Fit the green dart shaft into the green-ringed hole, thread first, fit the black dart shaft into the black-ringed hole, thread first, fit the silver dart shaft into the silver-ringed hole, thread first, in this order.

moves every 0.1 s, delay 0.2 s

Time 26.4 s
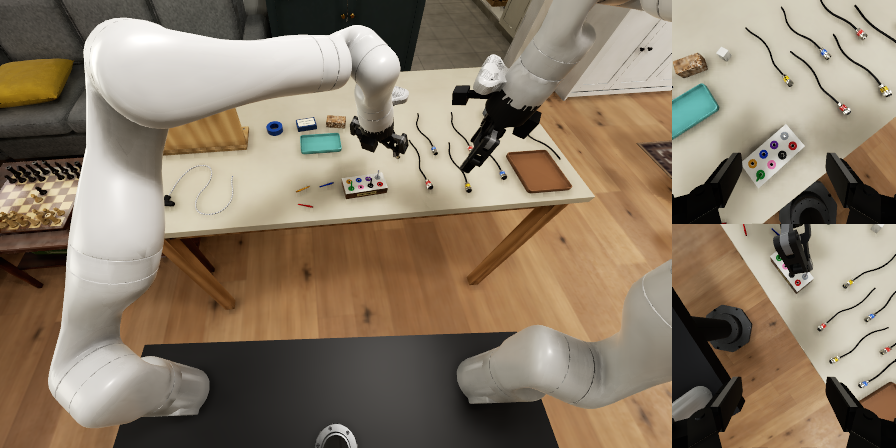C557 R572609357487599509546498589085e591515273 L531635391520590538587501451085e454542315

hold
hold
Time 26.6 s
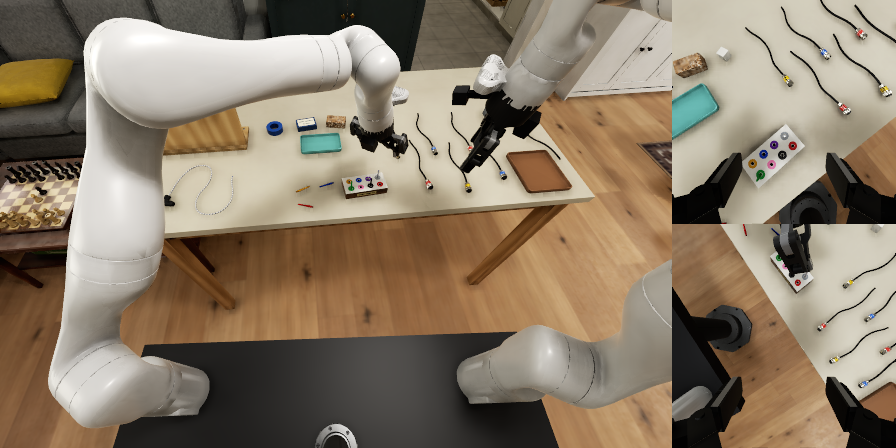C557 R572609357487599509546498589085e591515273 L531635391520590538587501451085e454542315

hold
hold
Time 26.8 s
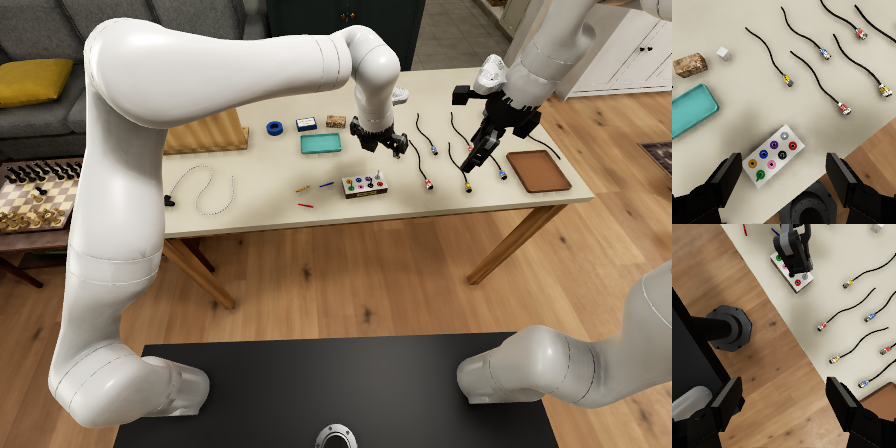C557 R572609357487599509546498589085e591515273 L531635391520590538587501451085e454542315

done
